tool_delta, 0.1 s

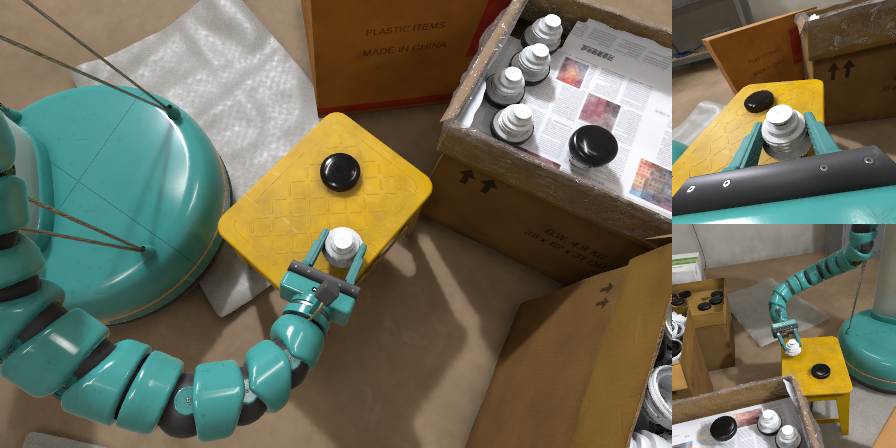R 13 646 193, 37 31 87, 92 0 -39, 55. Camera 967, 0 94 33, 100 0 0

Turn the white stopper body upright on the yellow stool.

R503498496499505513490
